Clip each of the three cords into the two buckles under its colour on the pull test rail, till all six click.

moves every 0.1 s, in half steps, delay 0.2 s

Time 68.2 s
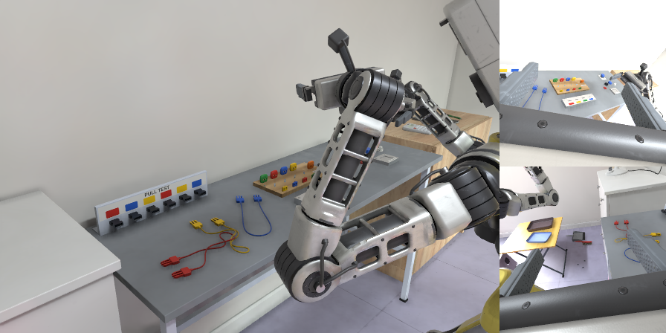C521 R589573526432518429427493568110e678609546 L538533446490508599598481511110e521597387

hold
B505500497
B516500490
B531499481
B545499474
R500502504 B554499468
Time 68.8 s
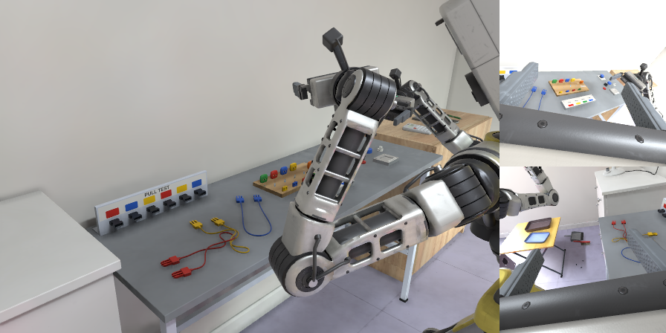C521 R588572532430518431429493570110e677609550 L534533454493508599598481508110e516597395

B557499466
L501500502 B555498467
B548498471
B537499478
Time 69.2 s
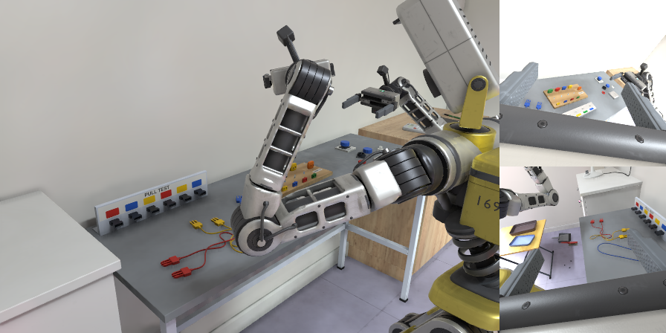C521 R583573557423518438436494577110e674609564 L522534484503508600598481499110e498597427

B522500486
R499498496
L501498494
hold
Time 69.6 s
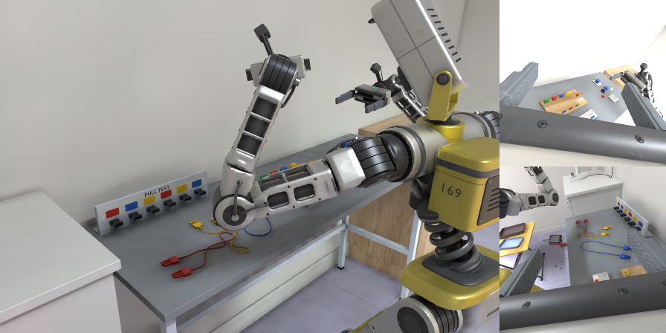C521 R582573568421518442440494580110e673609571 L517534499508508599598481494110e490597442

hold
hold
hold
L484520518491494501460
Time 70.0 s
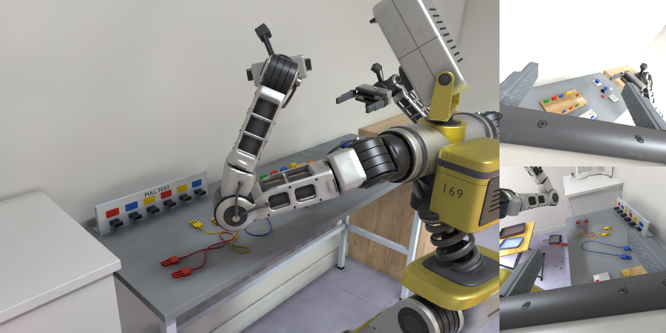C521 R582573567421518442440493580110e673609571 L517533497508508599598481494110e491597441

L465544538484490501460
L453562549478486503460
L446570556473482504476
L443574558472480502500
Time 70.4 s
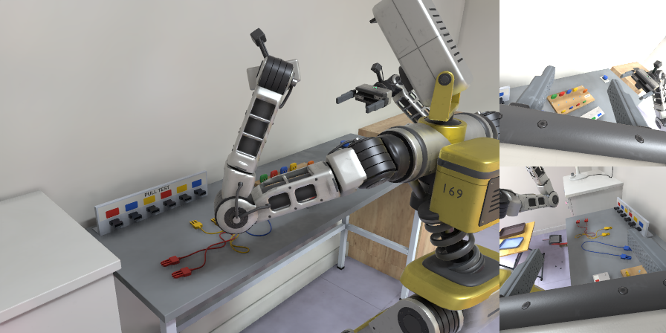C521 R582573567421518442440493580110e673609571 L509544506499521598598483505046e492600441

L443576558471480500500
L443580556471482500500
L446582552470482499500
L447586546472480498500e499494496
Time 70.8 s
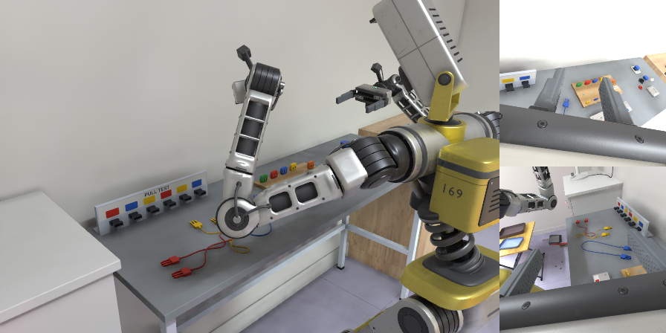C521 R582573567421518442440493580110e673609571 L497561518486542590597486522046e493601437

L448590541472480498500e499498503
L452596533471480496500
L457598522472480495500
L466604506474480494500
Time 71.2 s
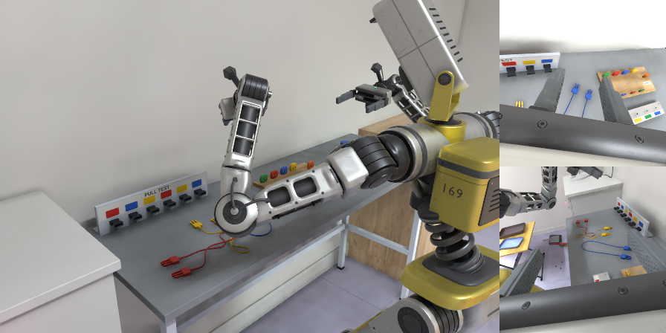C521 R582573567421518442440493580110e673609571 L487578526476559577593490536046e492600437

L477608491473482492500
L488606472473482492500
L497602456473480492500
L503600447472480490500e513512469
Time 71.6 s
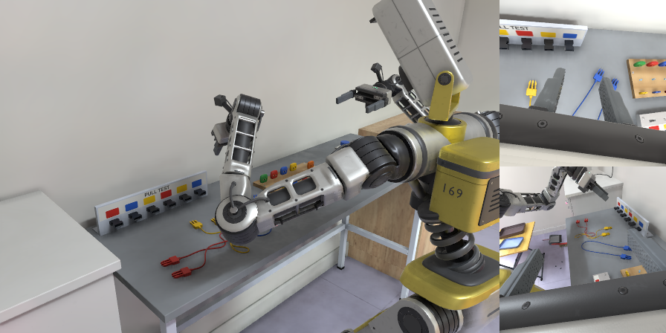C521 R582573567421518442440493580110e673609571 L482602524470574560586494551046e494603433

L504598449472482488500
L502596460475484488500
L499588470479484490500
L495568486488490493500
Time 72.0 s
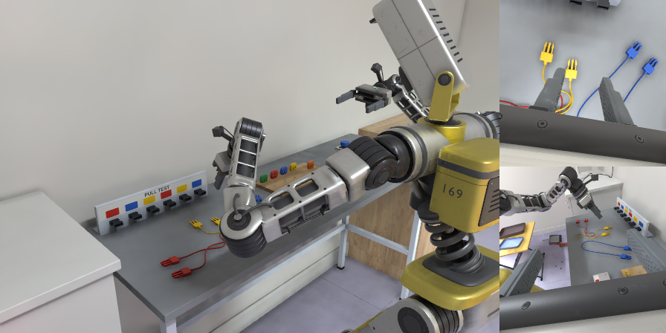C521 R582573567421518442440493580110e673609571 L482623514470587539578499563046e497605427

L491546501
L493524505
hold
hold
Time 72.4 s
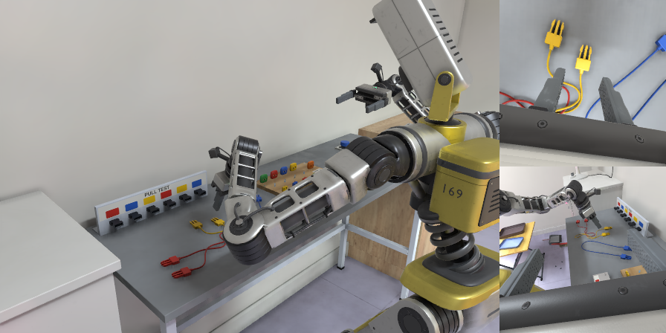C521 R582573567421518442440493580110e673609571 L481634513471590533575500566046e498608426

hold
hold
hold
L500498500
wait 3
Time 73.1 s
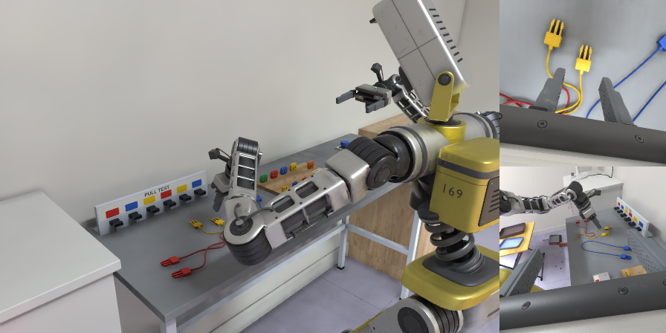C521 R582573567421518442440493580110e673609571 L481634513471590533575500566046e498608426

L498516504
L496534508
L493546512
L493550514498502501500
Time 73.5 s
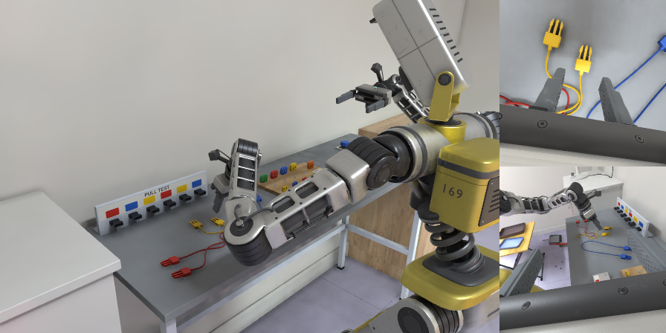C521 R582573567421518442440493580110e673609571 L481638514471590533575500566046e499609426

L490546514
L491538511500500500500
L492528510
L496520508
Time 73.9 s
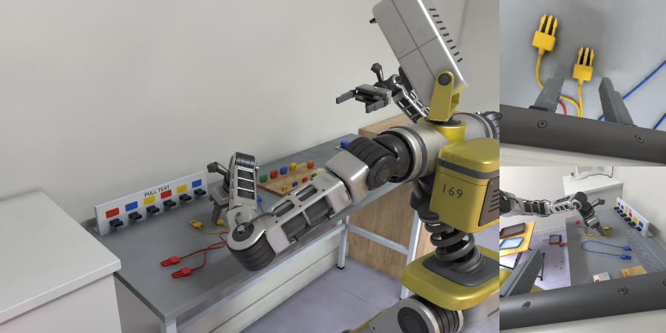C521 R582573567421518442440493580110e673609571 L479647516471590533575501566046e501613428

L498510504
hold
hold
hold
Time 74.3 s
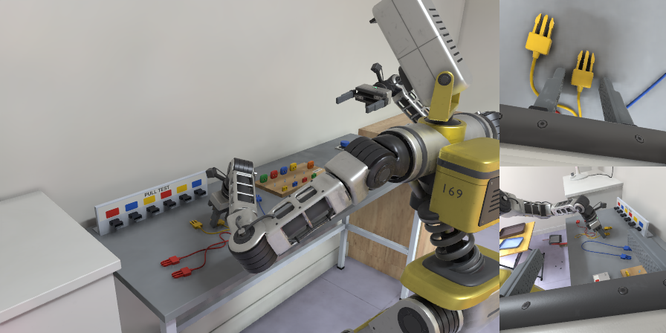C521 R582573567421518442440493580110e673609571 L478650517471590533575500566046e501615429

L500500500500500500466
hold
hold
hold
L498484501
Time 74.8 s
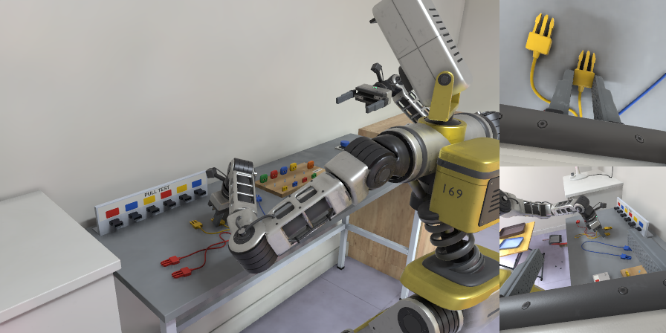C521 R582573567421518442440493580110e673609571 L478650517471590533575500566025e501615429

L495454503
L481438518500498500500
L455446540
L439472559500496500500
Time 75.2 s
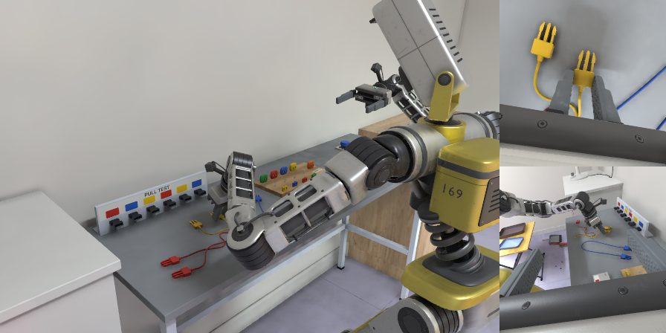C521 R582573567421518442440493580110e673609571 L476642519470590533575500566025e499613432

L436502563
L445520554501498502500
L459528540
L477522523
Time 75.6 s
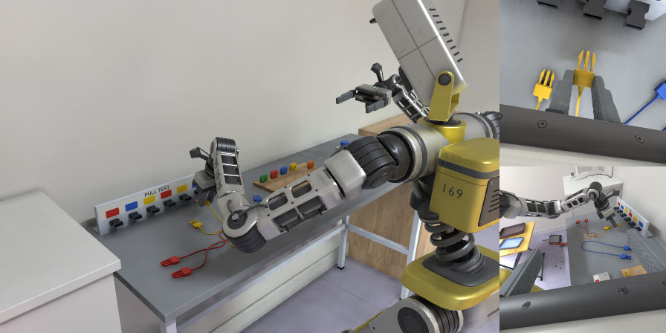C521 R582573567421518442440493580110e673609571 L463640532470590532574500568025e497614448

L492512510
hold
L500502500
hold
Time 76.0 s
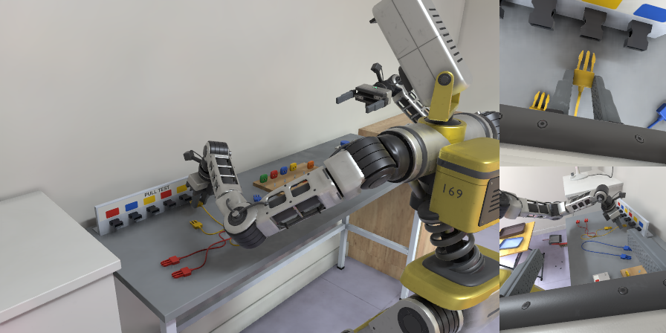C521 R582573567421518442440493580110e673609571 L460643535470590532573500568025e498614451

hold
L491500508502498499500
L484500516501496497500
L482500517
L484500516
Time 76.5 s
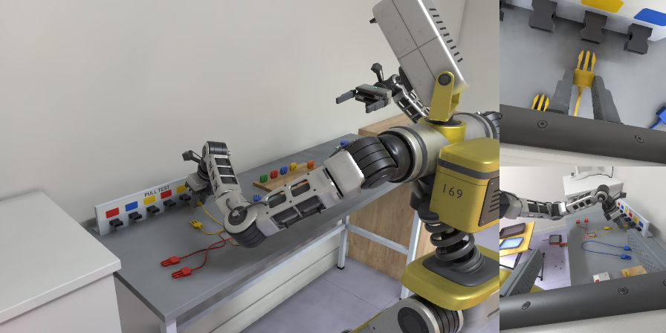C521 R582573567421518442440493580110e673609571 L458644537470590532572499569025e498614453

L484500516
L484500516
L482500517
L482500520501500502500
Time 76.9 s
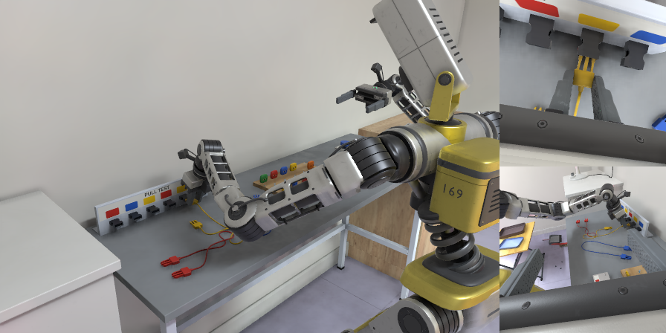C521 R582573567421518442440493580110e673609571 L455643540471590532572499569025e498613458

L480500521503500505500
L477502523506500505500
L482500517
L484500516
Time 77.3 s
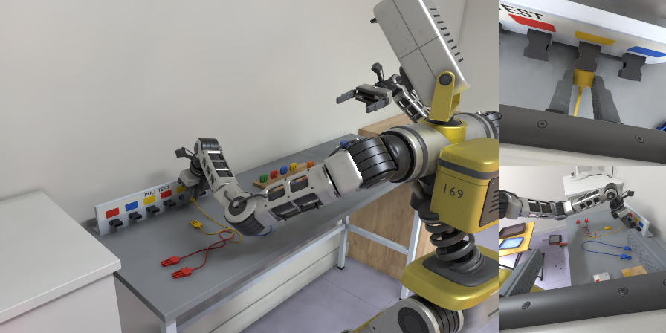C521 R583572567421518442440493580110e673609571 L453643542470590532573500569025e498612461

hold
hold
L493500505504498502500
L502500496503498501500
L504500495
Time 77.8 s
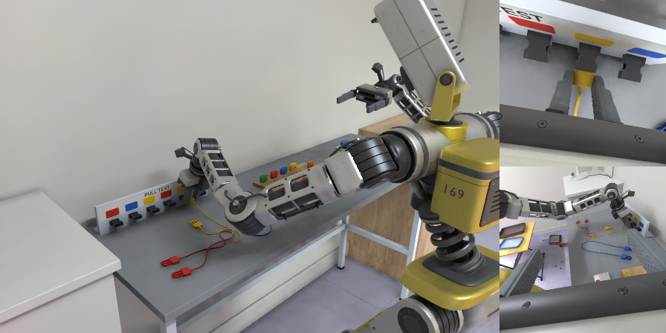C521 R583572567421518442440493580110e673609571 L453643542470590532573500569025e498612461

hold
Le504506502
hold
hold
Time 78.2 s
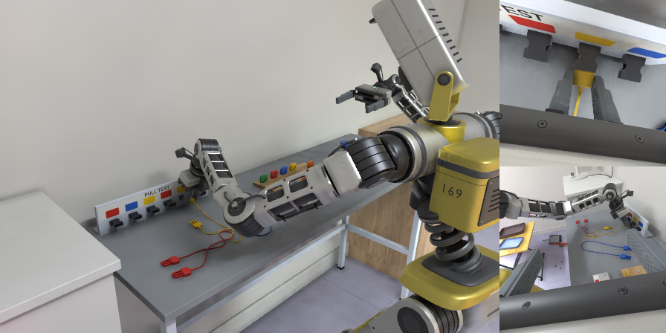C521 R582573567421518442440494580110e673609571 L453644542470590532572500569025e498613460

L502500499499500498521
hold
L502496499
L500490500
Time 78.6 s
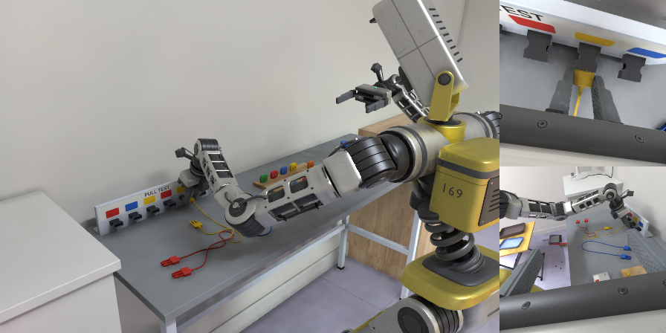C521 R582573567421518442440493580110e673609571 L453644542470590532573500569046e498613461

L501478497
L504466492
L511458473500504500500
L521460452500506500500
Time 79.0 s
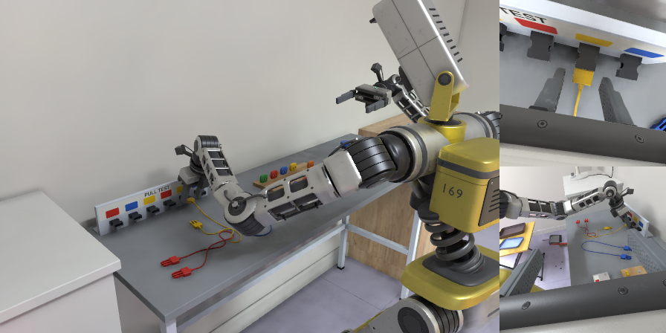C521 R582573567421518442440493580110e673609571 L454639541470590532572500569046e497612460

L528474430500508500500
L532488415500508500500
L532498408500508500500e505490390
L532508408500508500500e511480388
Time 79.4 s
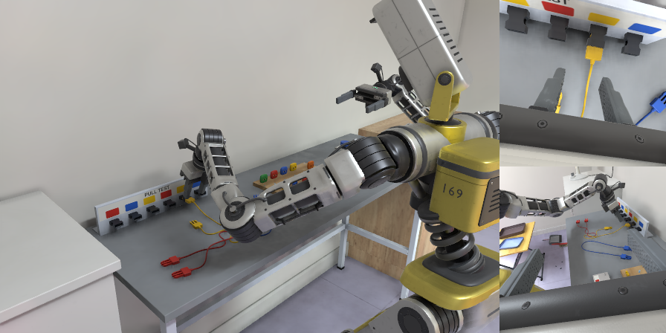C521 R582573567421518442440493580110e673609571 L459633527471590534576500565046e495610444

L528520420500508500500e515474398
L520530438500508500500
L507536468500506500500
L497534495500504500500
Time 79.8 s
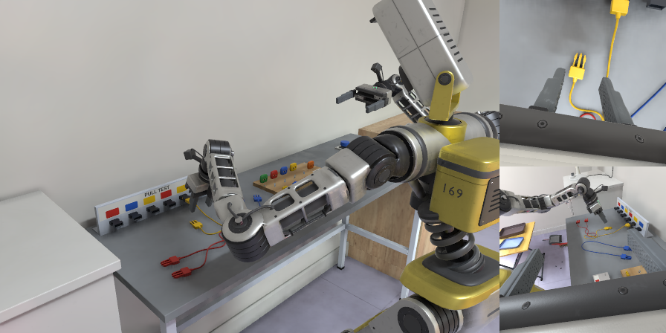C521 R582573567421518442440493580110e673609571 L465636510473589536580500560046e498605423

L496522505
hold
hold
L495514506
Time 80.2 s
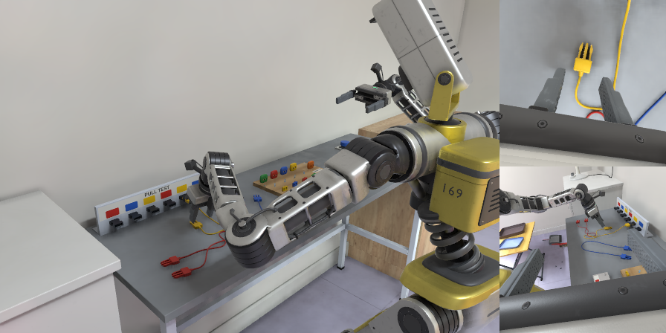C521 R582573567421518442440493580110e673609571 L465641509473589537581500559046e499606422

L491528511499502498500
L490534514
L490532514
L492526510
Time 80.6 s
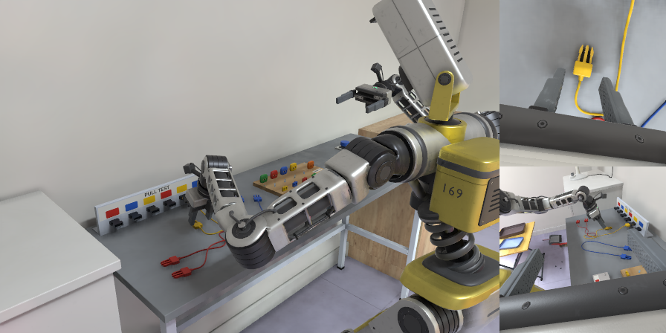C521 R582573567421518442440493580110e673609571 L463646511475590536582500558046e500609424

L495518506
L498508504
L499502503
hold
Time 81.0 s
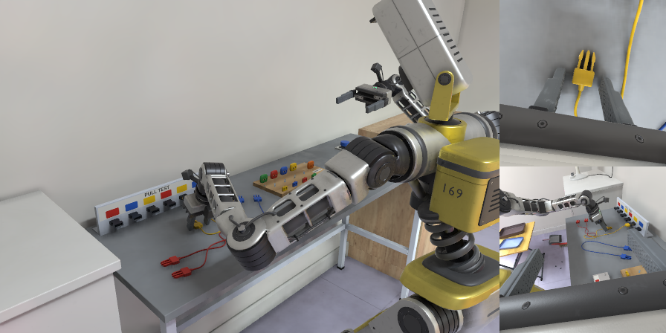C521 R582573567421518442440493580110e673609571 L462650513474590536582500558046e500611426

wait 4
L499500498
hold
hold
hold
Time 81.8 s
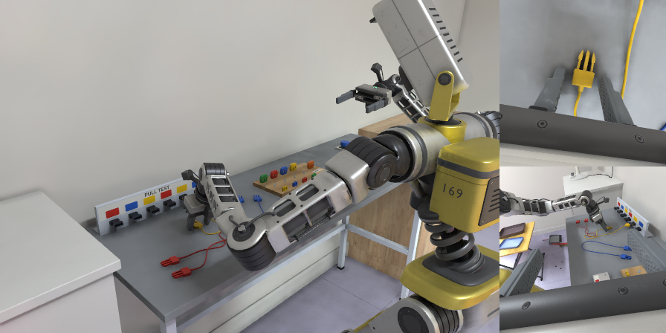C521 R582573567421518442440493580110e673609571 L462650513474590536581500558046e500611426

L500500500500500500466
hold
hold
hold
L499484498
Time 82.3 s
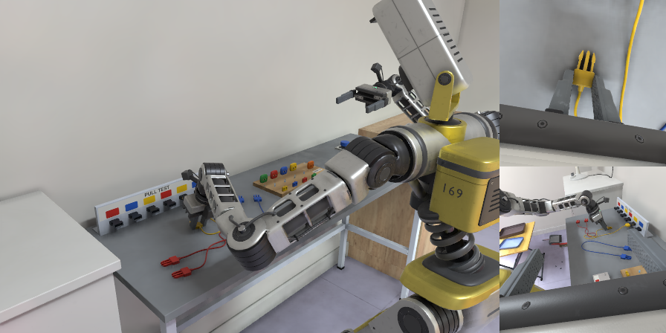C521 R582573567421518442440493580110e673609571 L462650513474590536581500558025e500611426

L494454499501496502500
L472438495501492502500
L439446488500488500500
L414472491502486499500
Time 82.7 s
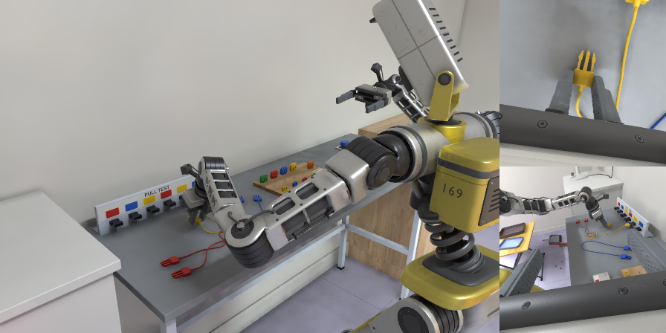C521 R582573567421518442440493580110e673609571 L459642512473589536580500560025e498608426

L408502500501488502500
L423522511501490502500
L449528521
L473522521499496503500
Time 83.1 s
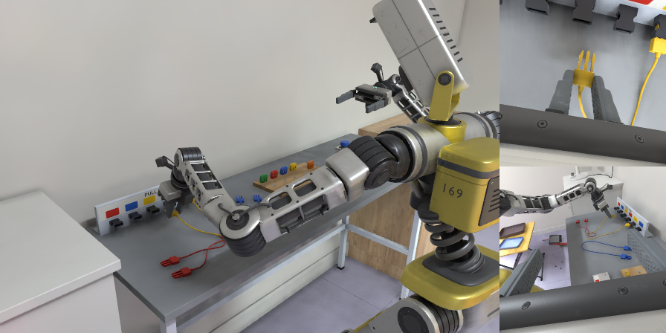C521 R582573567421518442440493580110e673609571 L441640512470589534574499567025e496608435

L491512511499498503500
L498504501500500500500
hold
hold
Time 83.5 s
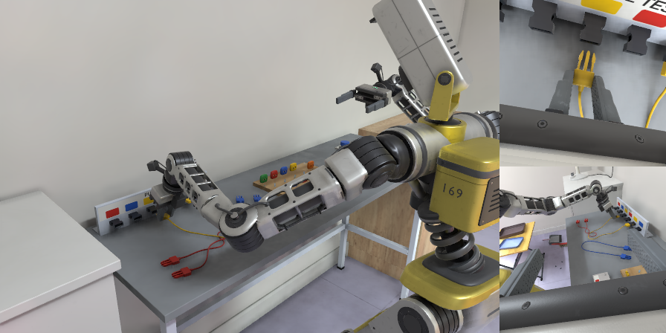C521 R582573567421518442440493580110e673609571 L438643515469589533573500568025e496609439

hold
L496498505
L491498511
L489500515498498501500
L486500515
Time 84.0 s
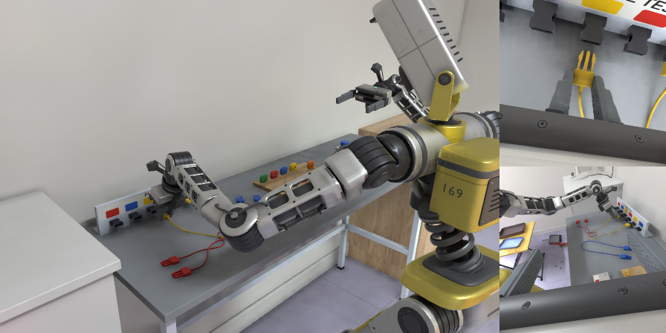C521 R582573567421518442440493580110e673609571 L437643516469589533573500568025e495609441

L484500516500500500500
L482500517
L484500518
L482500520
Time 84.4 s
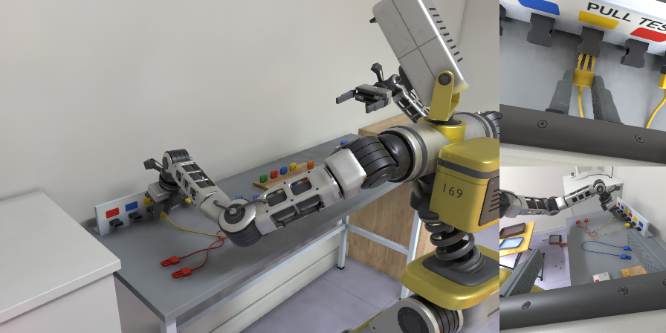C521 R582573567421518442440493580110e673609571 L434643519469589533573500569025e495609446

L480500521504500502500
L479500522506500505500
L485500517
L484500516
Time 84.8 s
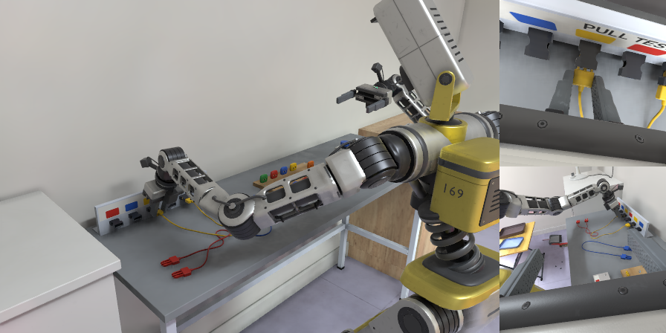C521 R583572567421518442440493580110e673609571 L431643521470590532573500569025e494608451

hold
hold
L495500506502500503500
L503500498501500502500
L505500497
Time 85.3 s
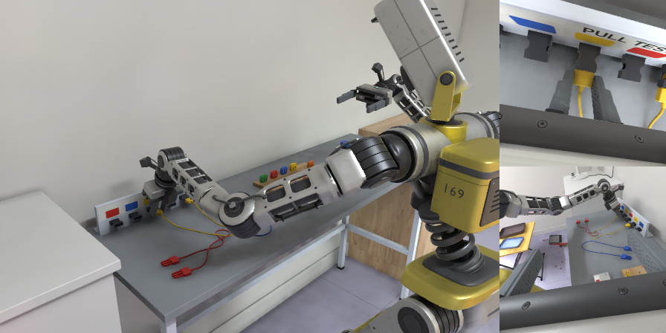C521 R583572567421518442440493580110e673609571 L431643521469590532573500569025e494608450

hold
hold
L503498498499500498521
L502498499
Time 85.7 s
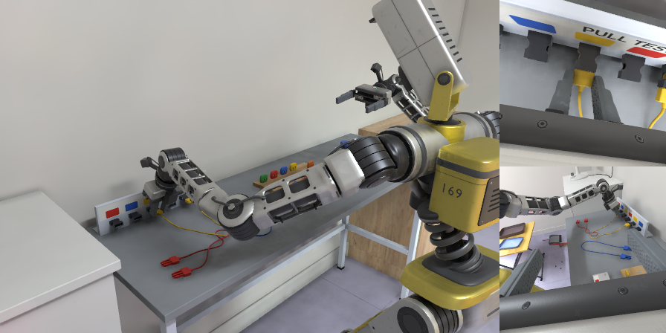C521 R582573567421518442440494580110e673609571 L431643521468589533573500569025e494608449

L500494500
L500492500
L502480499500498500500
L504466495500494500500e499496496
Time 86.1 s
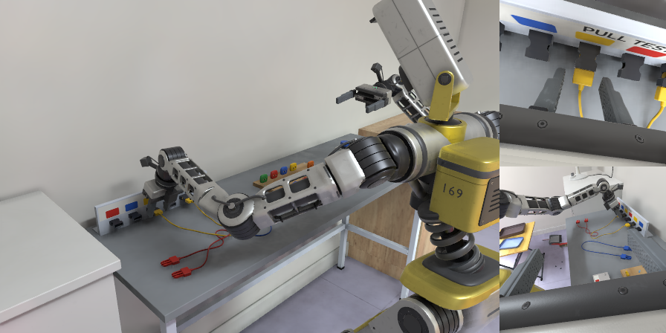C521 R582573567421518442440493580110e673609571 L432642521469589532573500569046e494608449

L509462484500482500500e499498488
L514466471500472500500e500500476
L521474459500464500500
L526484453500462500500
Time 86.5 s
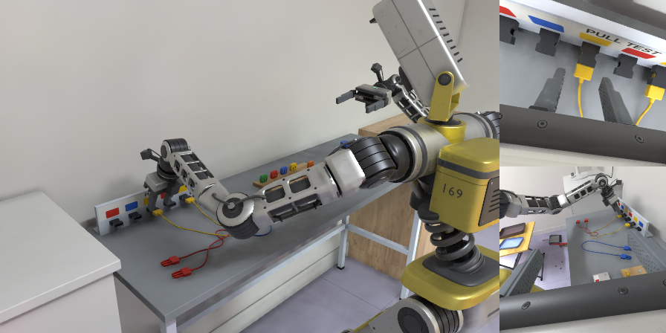C521 R582573567421518442440493580110e673609571 L433635518465589528563500577046e494607447

L528490449500462500500
L530496448501462497500
L530500448501462497500
L529502446500460500500
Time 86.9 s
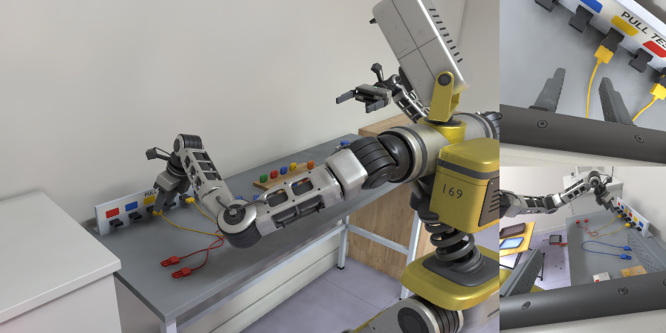C521 R582573567421518442440493580110e673609571 L440632507459589518539500592046e495607437

L529502446500460500500
L530502448499462498500
L532502447499462498500e502472460
L532502447499460498500e497454453
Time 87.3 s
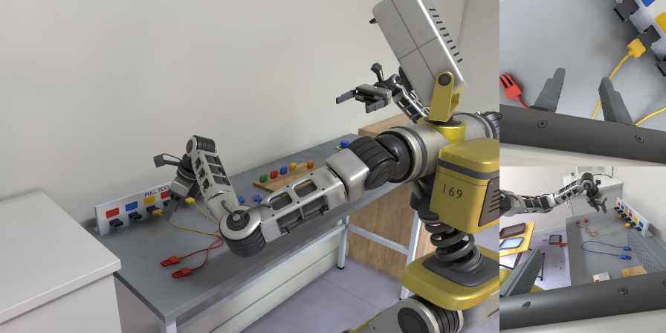C521 R582573567421518442440493580110e673609571 L446632495455589505510500599046e496606429

L530504445499460498500e500456457
L529506446502462499500e502454460
L529510446502462499500e503450462
L526514446499460498500e503452469
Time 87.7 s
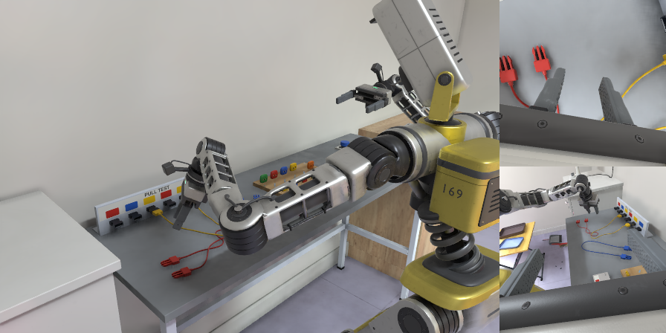C521 R582573567421518442440493580110e673609571 L453633483456589492481499598046e496596419

L516522453499462498500e505478479
L507528461500466500500e506504491
L499530474500474500500
L494522487500482500500
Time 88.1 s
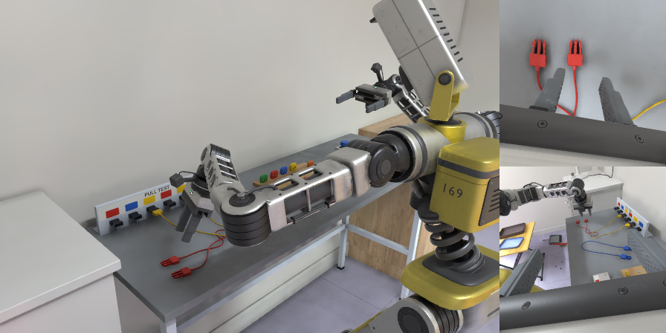C521 R582573567421518442440493580110e673609571 L457638473460590480454499589046e498591415

L495512496500490500500
hold
hold
hold
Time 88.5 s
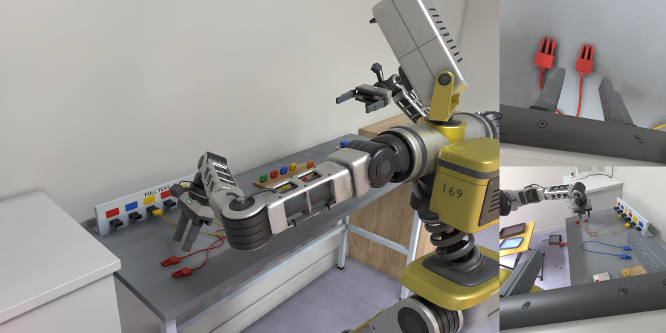C521 R582573567421518442440493580110e673609571 L456641472462590477446499584046e497592415

L493514497
L487530495
L486536493499500498500
L486532493
L488526496
